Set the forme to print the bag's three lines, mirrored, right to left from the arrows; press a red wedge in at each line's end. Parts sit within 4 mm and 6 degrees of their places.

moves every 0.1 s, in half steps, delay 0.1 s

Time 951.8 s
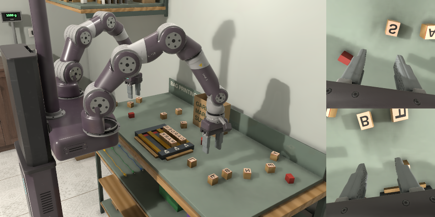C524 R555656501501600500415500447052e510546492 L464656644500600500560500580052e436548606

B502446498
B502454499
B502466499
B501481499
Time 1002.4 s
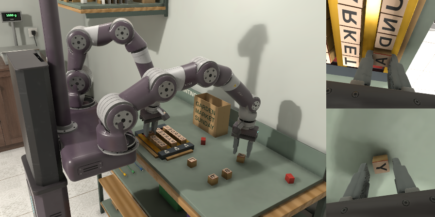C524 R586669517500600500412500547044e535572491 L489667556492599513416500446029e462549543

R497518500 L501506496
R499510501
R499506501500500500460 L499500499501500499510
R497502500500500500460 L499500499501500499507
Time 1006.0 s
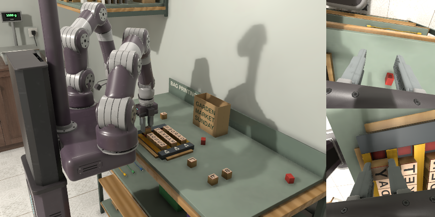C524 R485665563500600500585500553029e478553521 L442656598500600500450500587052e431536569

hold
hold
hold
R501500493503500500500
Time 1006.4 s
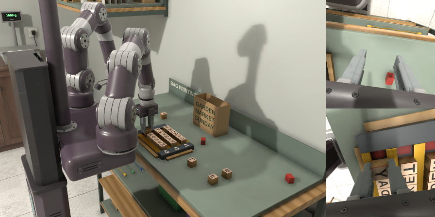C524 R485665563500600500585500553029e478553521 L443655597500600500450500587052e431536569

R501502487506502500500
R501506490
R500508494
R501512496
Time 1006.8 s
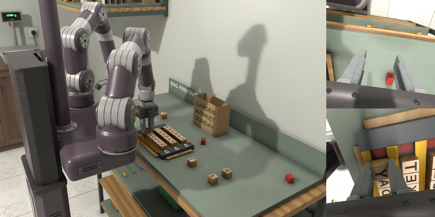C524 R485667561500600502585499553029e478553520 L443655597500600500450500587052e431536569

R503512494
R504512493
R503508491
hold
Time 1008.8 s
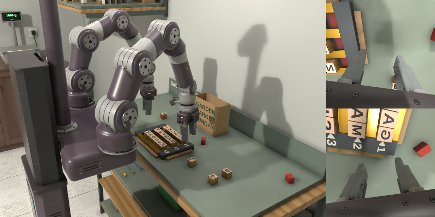C524 R535658533510599504558491581052e502544501 L485657594499600500470499595052e454542568

R616498435496468487500 L590500473500518497500
R618498433494466486500 L589502466499520499500
R618498433494466486500 L587502462499520499500
R616498435494468486500 L584500456500518497500
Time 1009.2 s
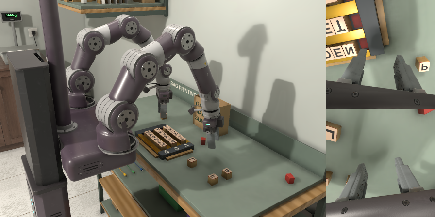C524 R560658519518598504536490593052e514546493 L505657588499600500484500599052e464547565

R616498435494468486500 L581500451501518499500
R616498435493468487500 L578502445500518500500
R616498435493470487500 L575502442499518499500
R616500435493474487500 L571502438499518499500
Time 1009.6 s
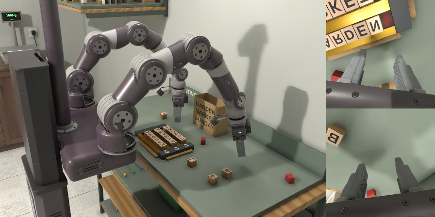C524 R586657505525597505512492599052e525551484 L522658577499600501497499600052e474553560

R615500436493474487500 L568502438499516499500
R615500436493476490500 L570502437500514497500
R612502439493480490500 L568502438500514497500
R598510448494484492500 L564504442499512499500
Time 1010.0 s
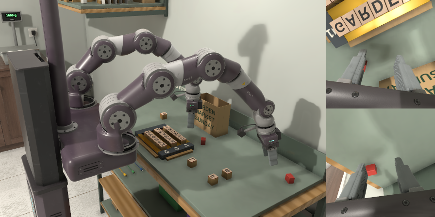C524 R610658491530595505493497600052e536561475 L538659564499600501508499600052e482560552

R580518461496488493500 L554508450499510499500
R551526479 L538518464499506499500
R524530495499498496500 L521526478499504499500
R507520504 L508526491
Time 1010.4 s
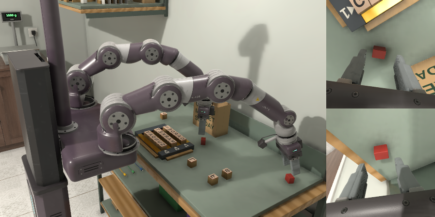C524 R625663484533594505486500599052e544577470 L549662554499600501514500599052e489568547

L500522497
L497510500
L497502500
hold
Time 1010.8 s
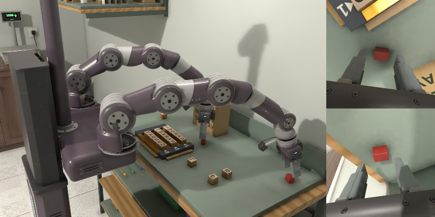C524 R626664484534594505486500599052e545580471 L550666554499600500515500599052e491573546

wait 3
R496496501 L496498501
R494496503 L494498503
hold
hold
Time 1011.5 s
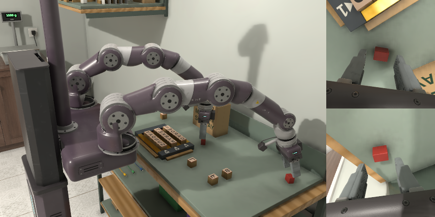C524 R626664485534594505486500599052e544580471 L549666554500600500515500599052e491572546

hold
L497508503500500500492
L497520503
L496528501
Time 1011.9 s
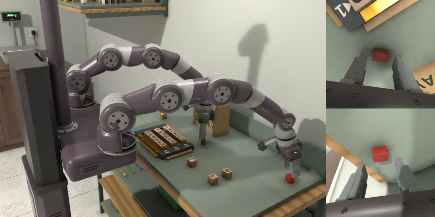C524 R626664485534594505486500599052e544580471 L549667554499600500515500599044e491573546

L496530501499498499500
L497522500
L497510500501500499460
L497502500501500499460
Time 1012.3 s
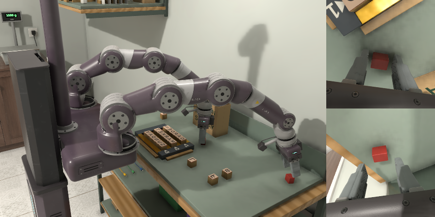C524 R626664485534594505486500599052e544580471 L549673554500600500514500599030e492577547

L497500500500500500490
L497500500500500500490
L497498500500500500490
L497486500
L497466500500502500500
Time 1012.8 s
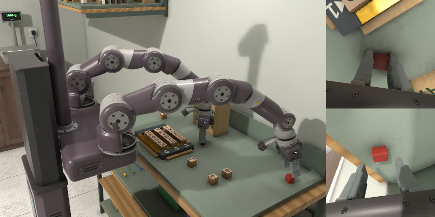C524 R626664485534594505486500599052e544580471 L549673554500600500514500599028e492577547

L497442500500506500500
L490426504500514500500
L461430523500528500500
L427444544499540501500
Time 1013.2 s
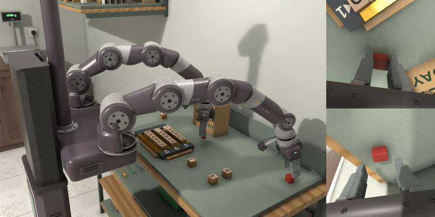C524 R626664485534594505486500599052e544580471 L549662554500600500519500598028e489569546

L405464558499548501500
L395482562500554500500
L391494564501556501500
L391498564501556501500
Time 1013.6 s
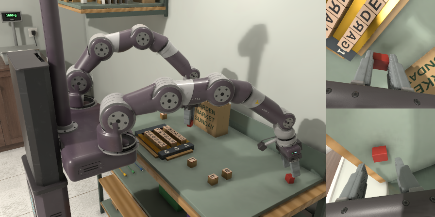C524 R626664485534594505486500599052e544580471 L531654565501600500551500586028e478553552

L393502564500552503500
L398510560500544503500
L423528545501532501500
L454544528501520501500
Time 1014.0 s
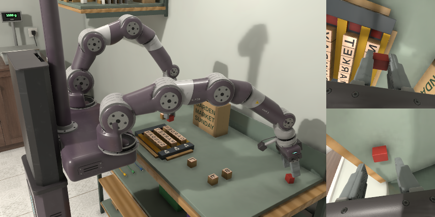C524 R626664485534594505486500599052e545580471 L509655578500600499579500561028e466546559

L479544513
L493534504
L497518500
hold
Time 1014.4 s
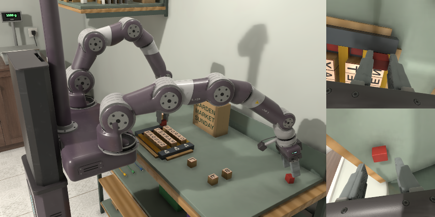C524 R626664485534594504486500599052e545580471 L503664582499600500585501553028e467550563

hold
hold
L501504493499500499500
L504506484
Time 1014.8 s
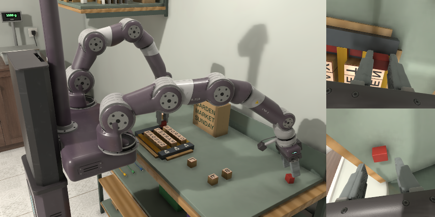C524 R626664485534594505486500599052e544580471 L503665582500600500584500554028e468551563

L504506487
L500506494
L499508499499500499500
L497508500
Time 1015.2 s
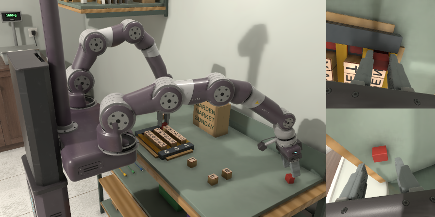C524 R626664485534594505486500599052e544580471 L504666580500600499585500553028e469552562

L497508503
L497508503
L496508501
L497506500
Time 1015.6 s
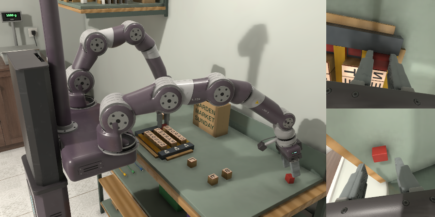C524 R626664485534594505486500599052e544580471 L504669580500600499585500553028e469553563

L499510499
L499516499
R497498500 L499522499
L499526499
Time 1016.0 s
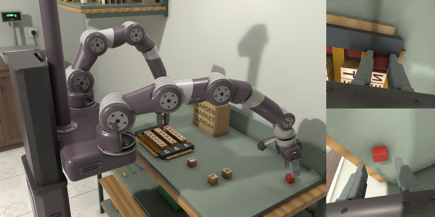C524 R625664485534594505486500599052e545580471 L504669580501600499585500553028e470554564

L499528499
L497526497
hold
hold
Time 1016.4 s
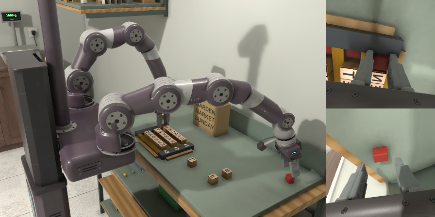C524 R625664484534594505486500599052e545580471 L504670580501600499584500553028e470554564

hold
L497514497
L497504500500500500500
L497500500
L497496500
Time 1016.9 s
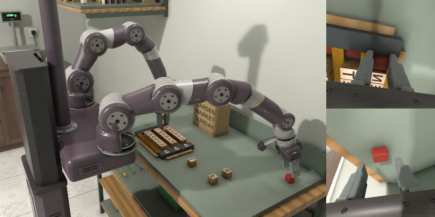C524 R626665485534594504486500599052e545580471 L504670580500600500584500553028e470554563

hold
hold
R501508501501500499492
R506520503
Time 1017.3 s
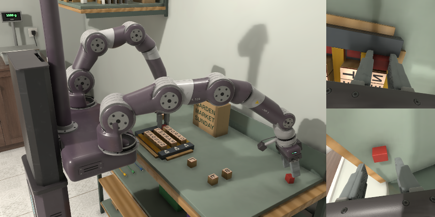C524 R626664485534594504486500599052e544580471 L504670580501600500584500554028e470554563

R509530503
R509528503500502500500
R504520501 L497498500
R501508501501500499460 L497500500499500499510
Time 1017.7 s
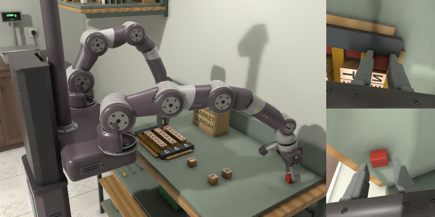C524 R628670485534594505487500599044e546587471 L504670580501600500584500554028e470554563

R497502500501500499460 L497500500499500499508
R496502499500500500490
R497502500500500500490
R497498500500500500490 L499496499
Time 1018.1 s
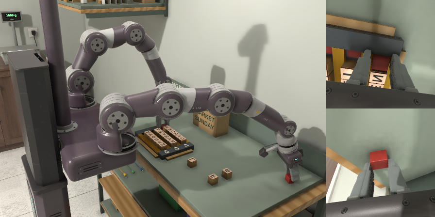C524 R628671485534594505487499599028e546589471 L504670580501600499585500553036e470554564

R492484500 L499484499
R484466499500498500500 L497470500
R476438499499494501500 L487454510500502500500
R462424505497488503500 L472448523
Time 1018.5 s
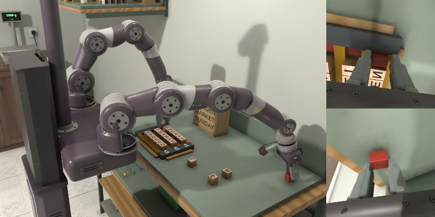C524 R627668485534594505486499599028e545584471 L504667580501600499584500554036e468552563

R435434529496478504500 L448462547500502500500
R406458554493470507500 L426482570500504500516
R392474568492466509500 L415494585501506501500
R389482574493462510500 L411498586501506501500
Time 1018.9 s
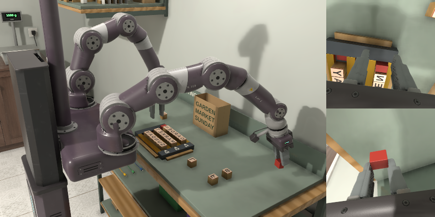C524 R614656491531595507472502596028e539565474 L494659590502600499586499552052e460545567

R389488574496456510500 L411500583501506501500
R388492572496454510500 L411500583501508501500
R388494572496450510500 L412502585
R387496574496448510500 L415506582501506501500
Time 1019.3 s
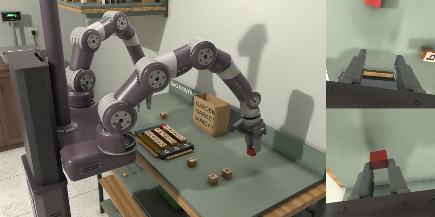C524 R591654507523597511444504583028e529553481 L475658608501600499588499547052e449545577

R389496574497446509500 L430514566
R389496574500444508500 L448522547
R391498575503444508500 L474528524503502503500
R389500574504444507500 L490528507
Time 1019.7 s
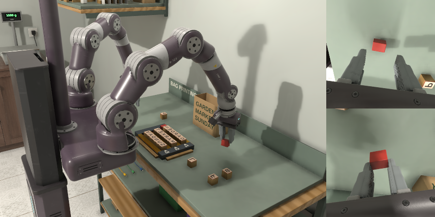C524 R568653523513598515417502555028e519547488 L461661622501600499589500545052e442548586

R391498572506444506500 L499516499
R389498574506444506500 L499506496
R389498574507446504500
R389498574509446506500e462496539 Le500502500
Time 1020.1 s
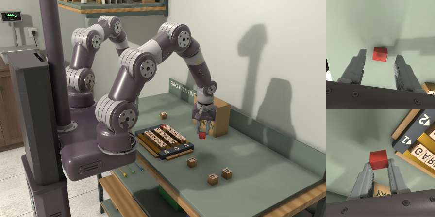C524 R544653539502598520401499517028e510544496 L459665623500600500590500544052e442551588

R389498574510448504500
R391500575511452503500
R392500574511456503500
R392500574511458503500
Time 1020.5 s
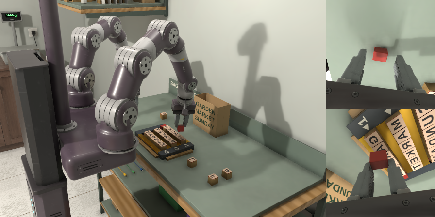C524 R521653555492597525402497480028e500544504 L459666623500600500590500544052e442551588

R391502572513462501500
R396504569511468500500
R417518556508474500500
R443534539507482501500
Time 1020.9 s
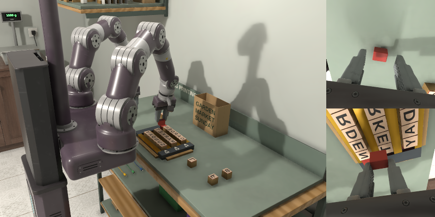C524 R498654570485595528411500454028e490547512 L459666623500600500590500544052e442551588

R471542519 L501498499
R492538506
R499522499
hold
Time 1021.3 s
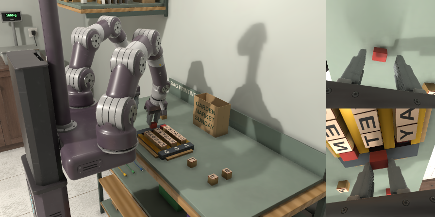C524 R491662576482594529415500447028e488554517 L460666624500600500590500544052e443551588

hold
hold
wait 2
R501500496 L501498496
hold
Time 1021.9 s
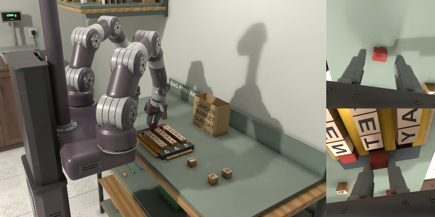C524 R491663576482594529415501447028e488555518 L460666624500600500590500544052e442551588

R501498496
hold
L500498497
hold
R503500494500498500500
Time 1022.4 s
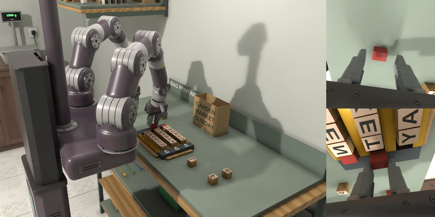C524 R491663576482594529415501447028e488555517 L460666623500600500590500544052e443551588

R507504490501498501500
R511504489500498503500
R508504491
R503506494
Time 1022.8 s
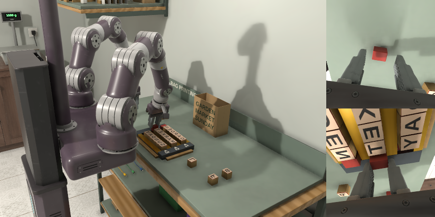C524 R493664574481594529416500446028e489556517 L460666623500600500590500544052e443551588

R499508496
R499508499
R497508500
R497508500
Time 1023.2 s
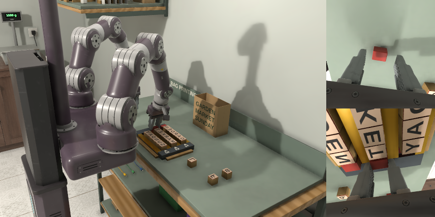C524 R493667574481594529416499446028e490557518 L460666623500600500590500544052e443551588

R499506499
R500508497
R501510496
R501516496
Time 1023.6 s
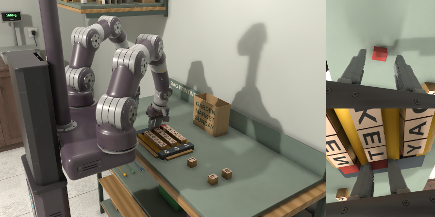C524 R492668574481594529416500446028e490558518 L460666623500600500590500544052e443551588

R500522497
R500524497 L501498499
R501524496
hold
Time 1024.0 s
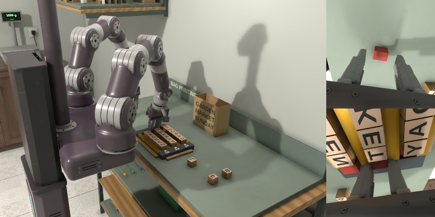C524 R492668574481594529416500446028e490559519 L459665623500600500590500544052e443551588

hold
R500512497
R500504497500500500500
R500498497
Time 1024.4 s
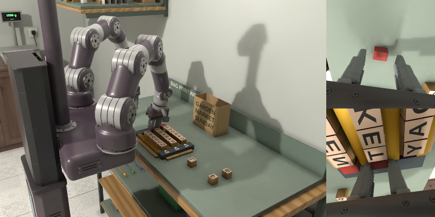C524 R492668575481594529416500446028e490559518 L460666623500600500590500544052e443551588

R500496497
R500494497
hold
hold
L497510497500500500492
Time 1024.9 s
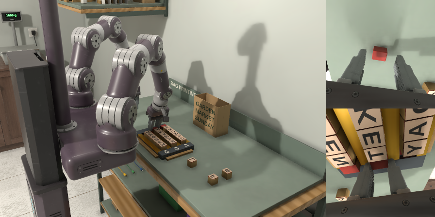C524 R492668575481594529416500446028e490558518 L460665623500600500590500544052e443551588

L497522497501502499500
L497530497
L499530496
R500496497 L499522496
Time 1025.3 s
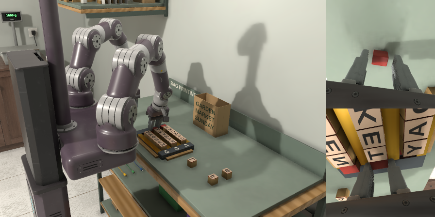C524 R492668575481594529416500446028e490558518 L460671623501600500590499543044e443554589

R500498497501498501510 L500510497500500500460
R500498497501498501508 L499504499500500500460
L499502499500500500490
R499500499 L500502497500500500490
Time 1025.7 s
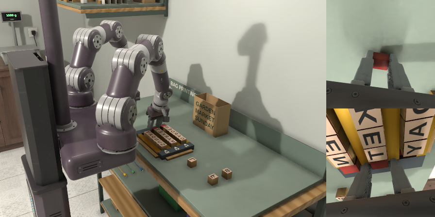C524 R492668574480593530416500445036e490558518 L459673623501600500590499543028e444556591

R499498499 L500498497500500500490
R499482499 L500486497
R503464494 L500466497
R512450476497500497500 L499436496
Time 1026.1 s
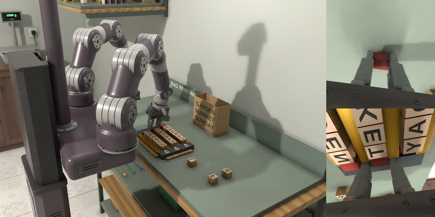C524 R492666575480593530417500445036e490558518 L460671623501600500590500543028e444556590

R523446453494500497500 L503420486500498500500
R544452423490500496500 L518428450500496500500
R563464397486500492534 L534448410499494501500
R572472383483500489500 L543468386499494501500
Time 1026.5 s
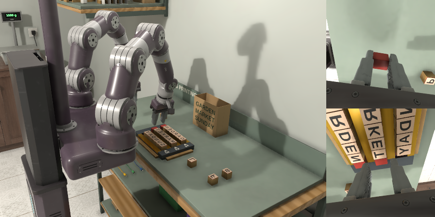C524 R500655563483595525416500445036e491548510 L462657616501600501589499545028e442545582

R570476382483500489500 L546484378499494501500
R570478382481500488500 L545494376499492499500
R572478380479500488500 L545500376499492499500
R573478381480500489500 L546502378497492500500
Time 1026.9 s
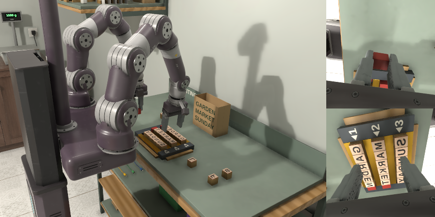C524 R515650538491599514416500445070e496539498 L472654591500600501587499550028e446538567

R572478383483500489500 L543508383497494500500
R562482396484500490500 L531526410
R551484413489500492500 L519542440497498497500
R537488439491500494500 L508546472
